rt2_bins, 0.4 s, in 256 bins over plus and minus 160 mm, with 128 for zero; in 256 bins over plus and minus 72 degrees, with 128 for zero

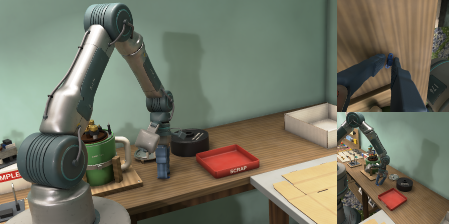R 466 -167 17, -28 1 -96, -96 3 28, 20. Camera -866 -457 681, 93 17 -31, 15 -98 -10

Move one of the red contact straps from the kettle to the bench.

0 129 131 171 128 128 131 199
